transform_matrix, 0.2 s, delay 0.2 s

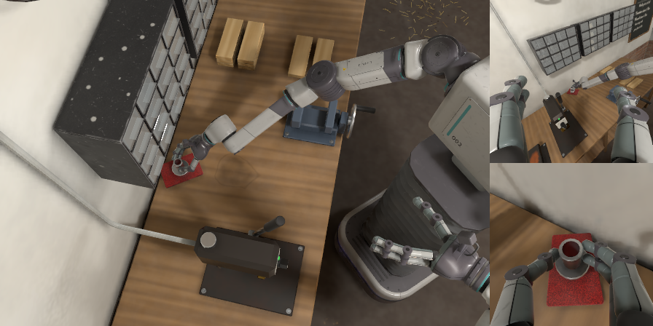R 739 -610 67, 77 -15 -62, -19 -98 0, 32, tips 0 -25 145, 12 23 147, -12 25 147. L 451 45 678, 27 -94 -23, -94 -19 -29, 126, tips 0 75 145, 12 -74 147, -12 -74 147. Camera 793 112 1562, -16 -36 -92, -85 52 -6
right matrix: 0.605 -0.189 0.774 0.739 -0.117 -0.982 -0.148 -0.610 0.788 -0.001 -0.616 0.067; gripper: 0.032; thumb: 0.000 -0.025 0.145; index: 0.012 0.023 0.147; middle: -0.012 0.025 0.147
left matrix: -0.227 -0.937 0.265 0.451 -0.296 -0.193 -0.935 0.045 0.928 -0.291 -0.233 0.678; gripper: 0.126; thumb: 0.000 0.075 0.145; index: 0.012 -0.074 0.147; middle: -0.012 -0.074 0.147

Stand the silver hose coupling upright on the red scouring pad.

right matrix: 0.604 -0.189 0.774 0.739 -0.117 -0.982 -0.148 -0.610 0.788 -0.001 -0.616 0.067; gripper: 0.072; thumb: 0.000 -0.046 0.146; index: 0.012 0.045 0.147; middle: -0.012 0.044 0.147
